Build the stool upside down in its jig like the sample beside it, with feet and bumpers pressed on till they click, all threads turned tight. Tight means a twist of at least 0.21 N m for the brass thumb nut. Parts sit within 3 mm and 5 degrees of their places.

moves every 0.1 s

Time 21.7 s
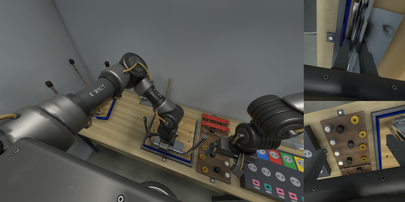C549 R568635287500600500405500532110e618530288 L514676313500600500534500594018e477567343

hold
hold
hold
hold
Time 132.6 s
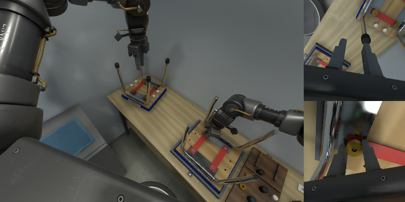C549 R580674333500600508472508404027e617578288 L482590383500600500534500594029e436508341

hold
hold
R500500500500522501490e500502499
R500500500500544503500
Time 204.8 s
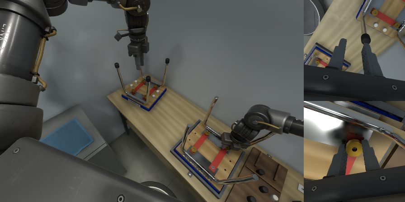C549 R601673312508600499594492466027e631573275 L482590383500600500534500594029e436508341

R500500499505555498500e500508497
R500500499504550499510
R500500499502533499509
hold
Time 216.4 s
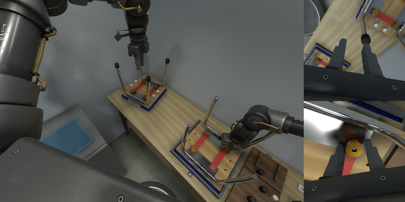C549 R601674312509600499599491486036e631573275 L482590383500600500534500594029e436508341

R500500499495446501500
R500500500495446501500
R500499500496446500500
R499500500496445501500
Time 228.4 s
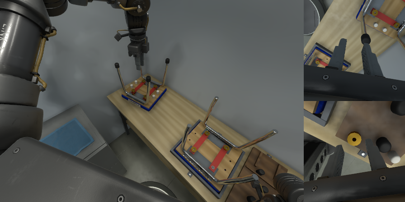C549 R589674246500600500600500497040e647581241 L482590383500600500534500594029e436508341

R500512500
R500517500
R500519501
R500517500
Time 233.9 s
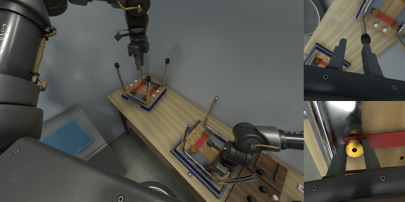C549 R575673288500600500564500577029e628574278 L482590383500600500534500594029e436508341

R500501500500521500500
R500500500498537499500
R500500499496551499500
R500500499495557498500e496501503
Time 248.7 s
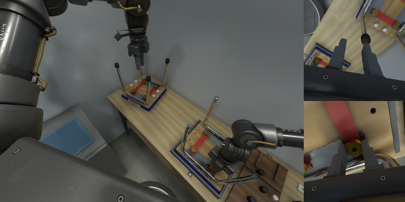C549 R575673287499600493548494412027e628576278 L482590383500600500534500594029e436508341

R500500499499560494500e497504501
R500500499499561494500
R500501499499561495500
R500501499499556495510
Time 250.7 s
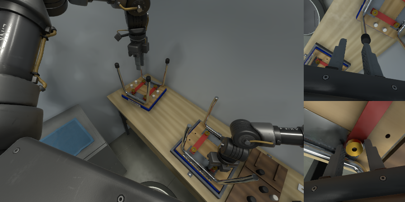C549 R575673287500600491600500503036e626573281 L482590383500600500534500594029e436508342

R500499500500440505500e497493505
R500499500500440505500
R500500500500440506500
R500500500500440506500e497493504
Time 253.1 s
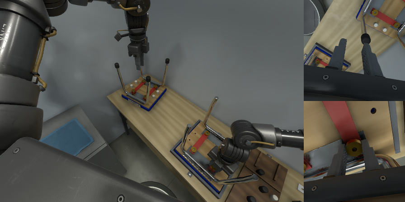C549 R575674287500600493548494413027e627576279 L482590383500600500534500594029e436508342

R500500499499561494500
R500500499499560495500e499503500
R500500499499560495500
R500500499499556495510
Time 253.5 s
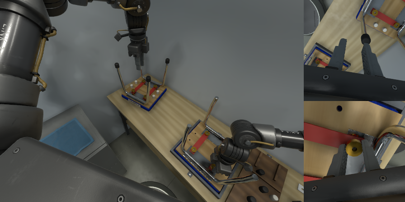C549 R575674287500600492464493407027e627578278 L482590383500600500534500594029e436508341

R500500499499537497509
R500500499499514499500
hold
hold
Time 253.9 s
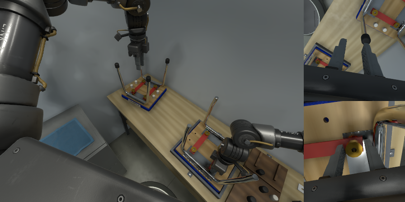C549 R575674287500600491436494424036e627579277 L482590383500600500534500594029e436508342

hold
hold
hold
R500500500500476502500
R500500500500452504500e499494504
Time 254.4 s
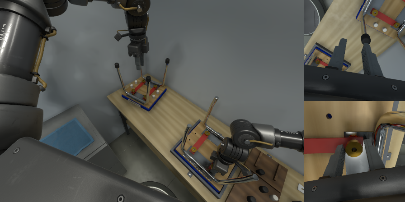C549 R575674287500600491455492411036e627579278 L482590383500600500534500594029e436508342

R500500500500441505500
R500499500500440505500
R500499500499440505500
R500500499499440505500e498493505
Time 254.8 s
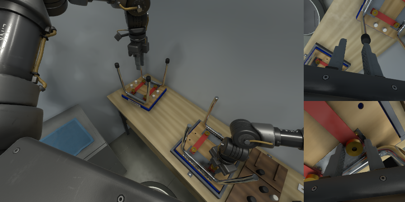C549 R575673287501600491539492408036e627577279 L482590383500600500534500594029e436508341

R500500499500439505500
R500500500500440506500
R500500500500440505500
R500500500500440505500e498492505
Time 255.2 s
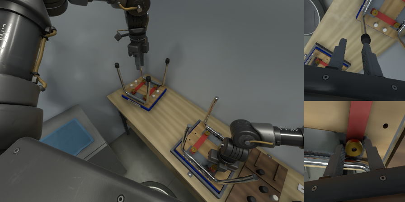C549 R575674287501600492595497470036e626575280 L482590383500600500534500594029e436508341

R499500500499440505500
R500499500499440505500
R500499500499440506500
R500500500500440506500
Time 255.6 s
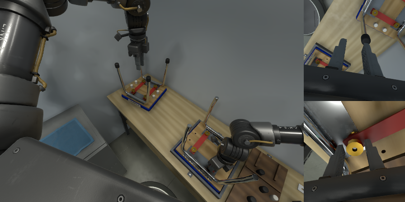C549 R575673287500600491584504554036e625572282 L482590383500600500534500594029e436508341

R500500500500440505500e497493505
R500500500500439505500
R500500500499439505500
R500500500499443505487
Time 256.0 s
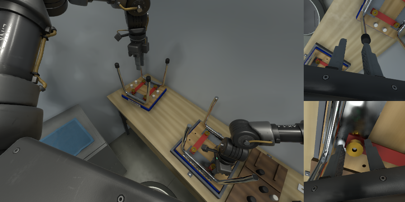C549 R575674287501600491513509599036e624570284 L482590383500600500534500594029e436508341

R500500500500464504500
R500500499500486502500
hold
R500500499500504499500
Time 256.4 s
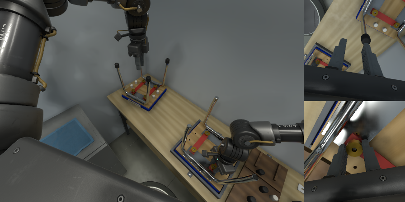C549 R575674287500600492491508599028e624569284 L482590383500600500534500594029e436508341

R500500499500524498494e500500500
R500500499500546496500
R500500499500558495500
R500500499499560495500
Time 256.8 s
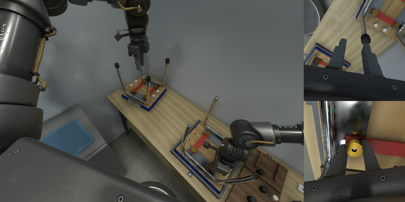C549 R575673287501600492554506584027e625570283 L482590383500600500534500594029e436508341

R500500499499560495500e501506497
R500500499500561495500
R500500499500560495500
R500500499500560495500e501505497
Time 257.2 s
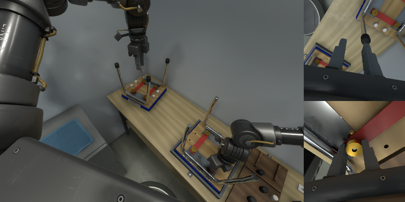C549 R575674287500600492599502513027e626573281 L482590383500600500534500594029e436508341

R500500499500560494500
R500500499500561493500
R500500499500561493500
R500500499499561494500e499503500
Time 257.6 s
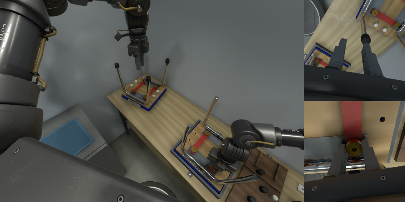C549 R575673287500600492574495432027e627575279 L482590383500600500534500594029e436508341

R500500499499560494500
R500500499499560494500
R500500499499561494500
R500500499499561494500
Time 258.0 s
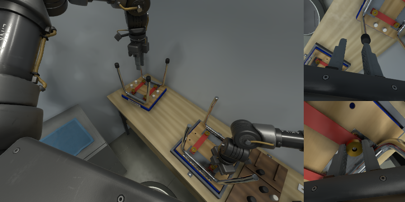C549 R575674287500600492496492400027e627578278 L482590383500600500534500594029e436508341

R500500499499561494500e499504500
R500501499499557495510
R500500499499536497508
R500500499500514499500
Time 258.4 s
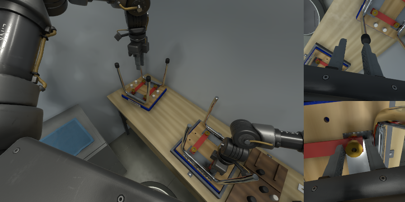C549 R575673287501600491436494423036e627579277 L482590383500600500534500594029e436508341

hold
R499500500500496500500
R499500500499476502500
R500500500499454504500e499494504
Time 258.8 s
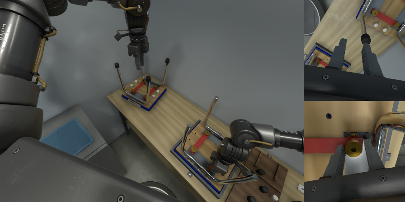C549 R575674287501600491446493416035e627579278 L482590383500600500534500594029e436508341

R500500500500442505500
R500500500500440505500
R500500500500439506500
R500500500499439506500e499492504
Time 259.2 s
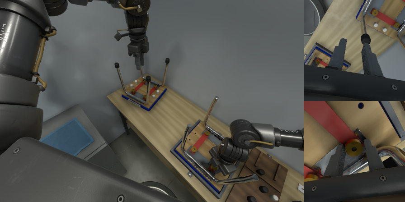C549 R575674287500600491529492405035e627577279 L482590383500600500534500594029e436508341

R501500500500440505500
R500499501500440505500
R500499500500440505500
R499500500500440505500e498493505
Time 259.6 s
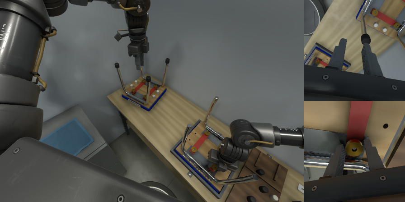C549 R575674287501600492595497470035e626575280 L482590383500600500534500594029e436508341

R500500499499440505500
R500500500499440505500
R500500500499440506500
R500500500500439506500e498494503
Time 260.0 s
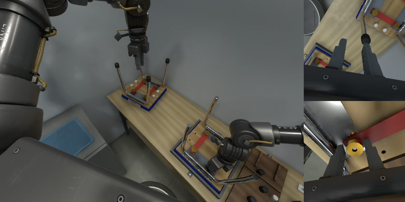C549 R575674287501600491584504554035e625572282 L482590383500600500534500594029e436508341

R500500500500440506500
R500499500500439505500
R500499500500440505500
R499500500500444505485e497492505
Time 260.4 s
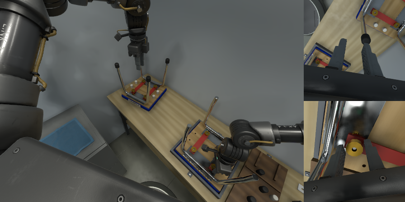C549 R575674287501600492513508599035e624570284 L482590383500600500534500594029e436508341

R500500499499464503500
R500500500500486501500
hold
hold
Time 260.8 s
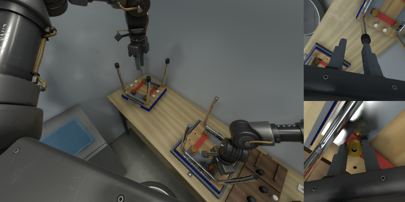C549 R575674287501600492491508599027e624568285 L482590383500600500534500594029e436508342

hold
R500500499499525498500
R500500499499549496492
R500500499500559495500
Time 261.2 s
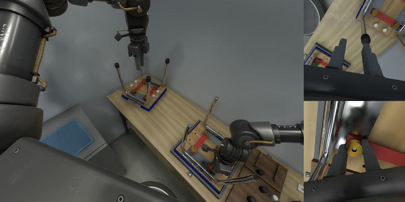C549 R575674287500600492535508593027e624570284 L482590383500600500534500594029e436508341

R500500499500559495500
R500500499500560495500e502505497
R500500499500561495500
R500500499500561495500
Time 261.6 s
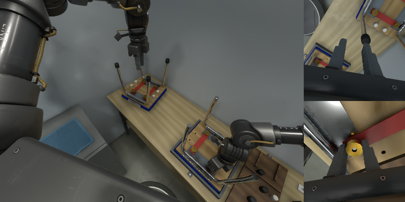C549 R575674287500600492594503534027e626572282 L482590383500600500534500594029e436508341

R500500499500560494500
R500500499500560494500e499505499
R500500499500560494500
R500500499500560494500
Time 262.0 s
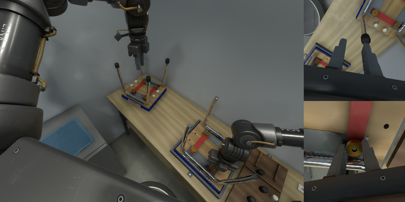C549 R575674287499600492587497450027e627575280 L482590383500600500534500594029e436508341

R500500499499559493500
R500500499499560493500e497504502
R500500499498560494500
R499501499498561494500
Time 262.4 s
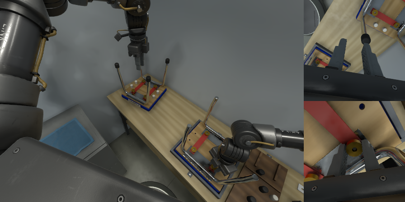C549 R575674287500600492519492402027e628577278 L482590383500600500534500594029e436508341

R500501499499561494500e498505500
R500501499499561494500
R500501499499559495500
R500500499499538497500
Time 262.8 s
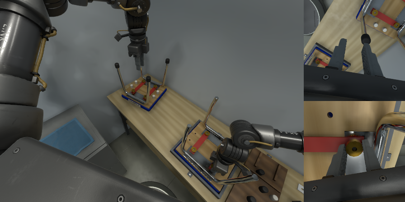C549 R575674287501600492441494419028e627580277 L482590383500600500534500594029e436508342

R500500499499516499500
hold
hold
R499500499499500500492
hold
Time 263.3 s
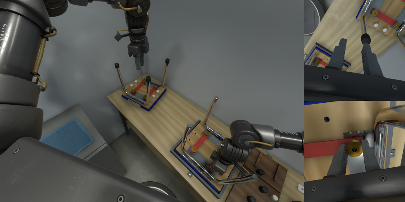C549 R575674287501600492437495423027e627580277 L482590383500600500534500594029e436508342

R499500499499500501510
R499500499499500501509
hold
R500500500
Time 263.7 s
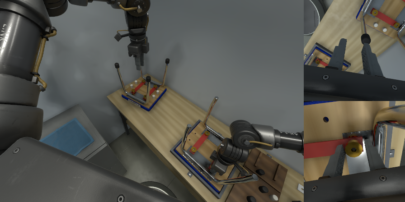C549 R575674287501600492437494423036e627580277 L482590383500600500534500594029e436508342

hold
hold
hold
hold
hold
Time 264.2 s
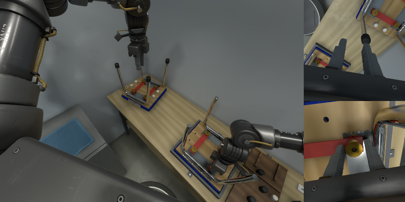C549 R575674287500600491437494423036e627580277 L482590383500600500534500594029e436508342

R500492501e499487507
R502485502e499477510
R509480503500498500500e505475503
R518482503500496500497e514480491
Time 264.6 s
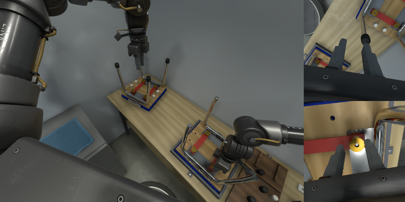C549 R578668288501600491438494422036e629573279 L482590383500600500534500594029e436508341

R531488501501493501500e521484479
R541495497501490501500
R544499486502485501500
R542501476503481501500
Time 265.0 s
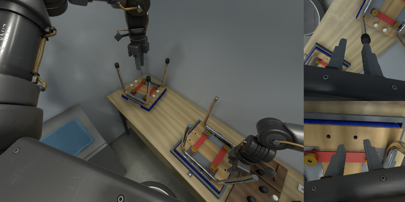C549 R594666285500600494453495412033e639567267 L482590383500600500534500594029e435508341

R539502468503478501500
R539503463503477501500
R537503461503477501500
R538504460503479501500
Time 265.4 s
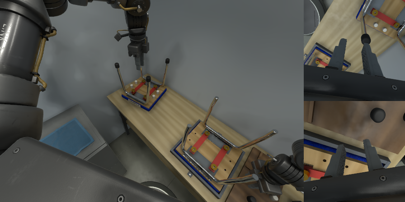C549 R610667270500600498483498401033e650566243 L482590383500600500534500594029e436508342

R537505460502483500500
R536506460501488500500e508493440
R532509462501494500500e504492447
R528511466
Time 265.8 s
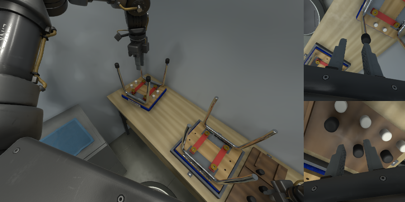C549 R624671254500600500497500400033e654563217 L482590383500600500534500594029e436508342

R521512474
R513511484
R506507494
hold
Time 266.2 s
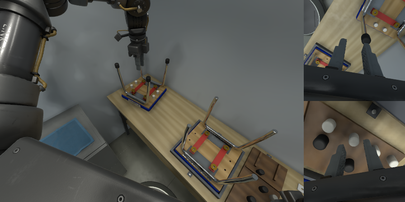C549 R629674248500600500497500400033e654563209 L482590383500600500534500594029e435508342

hold
hold
hold
R500506500
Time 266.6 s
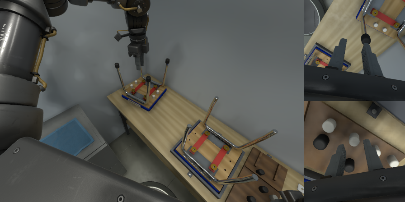C549 R629674248500600500497500400033e654563209 L482590383500600500534500594029e436508342

R499512500500499500500
R499517500
R499518500
R500516500
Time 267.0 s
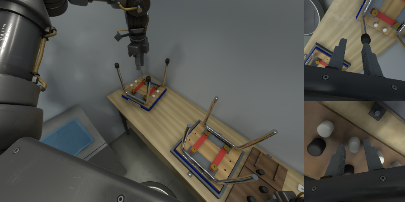C549 R629681248500600500498500400033e654566212 L482590383500600500534500594029e436508341

R500512500
R500507500
hold
hold
R500499500500500500467
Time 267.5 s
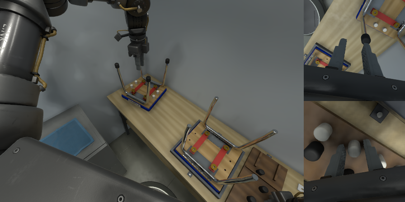C549 R629684248500600500498500400033e654568214 L482590383500600500534500594029e436508342

hold
hold
hold
hold
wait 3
